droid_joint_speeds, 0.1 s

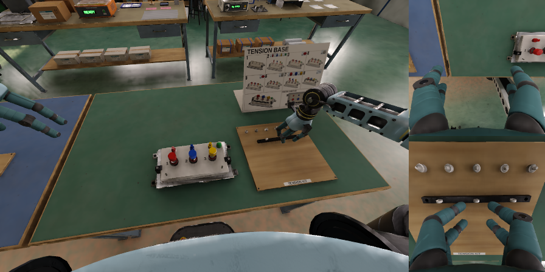R joints 75 77 -90 97 -95 76 -70, 444 -416 46, 0 0 -100, 2 -100 0, 36, tips 18 -26 131, 19 26 131, -19 26 131, -19 -26 131. L joints 109 80 -80 113 -75 115 -54, 378 361 311, 0 0 -100, 0 -100 0, 112, tips 19 66 131, 19 -66 131, -19 -66 131, -19 66 131. Torso joints 688. Base. Camera 125 -10 570, 57 -8 -81, -13 -99 0

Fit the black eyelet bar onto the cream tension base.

[-0.11, -0.08, -0.05, -0.07, -0.05, -0.15, 0.03, 0.74, 0.000, 0.000, 0.000, 0.000, 0.000, 0.000, 0.000, 0.000, 0.000, 0.000, 0.000, 0.000, 0.00, 0.00, 0.00, 0.00, 0.00, 0.00, 0.00, 0.00, 0.000, 0.000, 0.000, 0.000, 0.000, 0.000, 0.000, 0.000, 0.000, 0.000, 0.000, 0.000, 0.000, 0.000, 0.000, 0.00]
